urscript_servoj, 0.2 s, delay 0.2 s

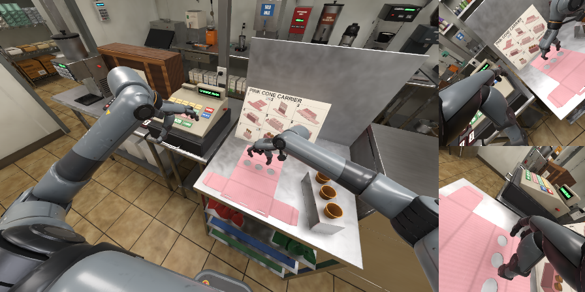R joints 57 39 -65 83 79 -47 -21, 636 -29 961, 4 -2 -100, 38 93 0, 45, tips 17 2 123, 27 83 117, 6 44 75, -13 41 67. L joints 12 57 5 134 61 -91 21, 495 282 1172, -2 3 -100, -94 33 3, 96, tips 17 37 106, 32 -130 107, 6 -131 107, -20 -131 104. Torso joints 774. Base. Camera 128 23 1530, 67 20 -72, 28 -96 0
servoj([1.0024, 0.6829, -1.1282, 1.4520, 1.3723, -0.8234, -0.3578]) # right
rq_move(136) # right
set_thumb([0.017, 0.002, 0.123]) # right
set_index([0.027, 0.083, 0.117]) # right
set_middle([0.006, 0.044, 0.075]) # right
set_ring([-0.013, 0.041, 0.067]) # right
servoj([0.2013, 0.9935, 0.0844, 2.3442, 1.0589, -1.5957, 0.3586]) # left
rq_move(0) # left
set_thumb([0.017, 0.037, 0.106]) # left
set_index([0.032, -0.130, 0.107]) # left
set_middle([0.006, -0.131, 0.107]) # left
set_ring([-0.020, -0.131, 0.104]) # left
set_torso([0.774])
set_base([0.000, 0.000, 0.0000])

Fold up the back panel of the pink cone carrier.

servoj([0.9904, 0.6485, -1.1396, 1.4091, 1.3607, -0.8002, -0.3748]) # right
rq_move(189) # right
set_thumb([0.017, 0.016, 0.111]) # right
set_index([0.027, 0.073, 0.109]) # right
servoj([0.1910, 0.9598, -0.0553, 2.3027, 1.1617, -1.4839, -0.0103]) # left
set_index([0.031, -0.129, 0.107]) # left
set_middle([0.006, -0.131, 0.108]) # left
set_ring([-0.021, -0.131, 0.104]) # left
set_base([0.000, 0.000, -0.0004])
